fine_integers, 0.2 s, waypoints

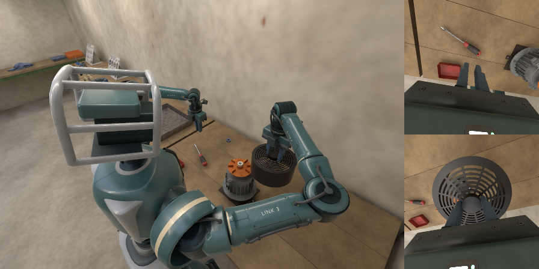R 502 -167 321, 0 1 -100, -5 -100 -1, 41. L 457 276 255, 1 -1 -100, 1 -100 1, 15. Base. Camera -29 -423 869, 46 64 -61, 76 -64 -10
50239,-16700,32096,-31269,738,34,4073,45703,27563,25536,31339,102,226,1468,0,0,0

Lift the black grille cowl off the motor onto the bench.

52238,-21269,28297,-31280,974,21,3089,45685,27574,25519,31342,103,226,1468,-6,6,0
